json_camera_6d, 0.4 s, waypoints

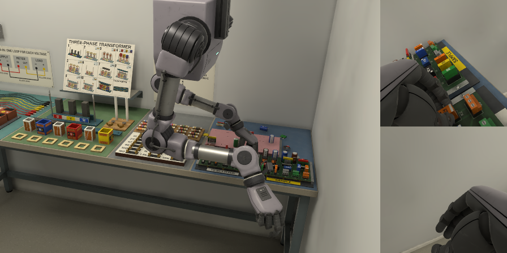R 243 305 1100, 8 94 34, 44 28 -86, 17, tips 15 31 124, 22 63 125, 5 62 125, -11 40 66, -27 38 59. L 251 142 1640, -8 97 24, -95 -15 26, 6, tips 16 -37 123, 21 -58 125, 5 -57 125, -12 -43 56, -28 -40 51. Base. Camera 844, 3 -91 -42
{"right": {"position": [0.243, 0.305, 1.100], "rotation": [0.896, -0.217, 0.387, 0.436, 0.277, -0.856], "gripper": 0.017, "thumb": [0.015, 0.031, 0.124], "index": [0.022, 0.063, 0.125], "middle": [0.005, 0.062, 0.125], "ring": [-0.011, 0.040, 0.066], "little": [-0.027, 0.038, 0.059]}, "left": {"position": [0.251, 0.142, 1.640], "rotation": [-0.290, 0.210, -0.934, -0.953, -0.148, 0.263], "gripper": 0.006, "thumb": [0.016, -0.037, 0.123], "index": [0.021, -0.058, 0.125], "middle": [0.005, -0.057, 0.125], "ring": [-0.012, -0.043, 0.056], "little": [-0.028, -0.040, 0.051]}, "base": [0.000, 0.000, 0.000]}

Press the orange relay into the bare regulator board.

{"right": {"position": [0.242, 0.305, 1.099], "rotation": [0.893, -0.215, 0.395, 0.443, 0.273, -0.854], "gripper": 0.016, "thumb": [0.015, 0.031, 0.124], "index": [0.022, 0.064, 0.125], "middle": [0.005, 0.062, 0.125], "ring": [-0.011, 0.040, 0.066], "little": [-0.027, 0.038, 0.059]}, "left": {"position": [0.247, 0.151, 1.643], "rotation": [-0.290, 0.209, -0.934, -0.952, -0.161, 0.259], "gripper": 0.000, "thumb": [0.022, -0.078, 0.097], "index": [0.019, -0.035, 0.113], "middle": [0.005, -0.035, 0.112], "ring": [-0.012, -0.042, 0.056], "little": [-0.027, -0.040, 0.051]}, "base": [0.000, 0.001, 0.000]}
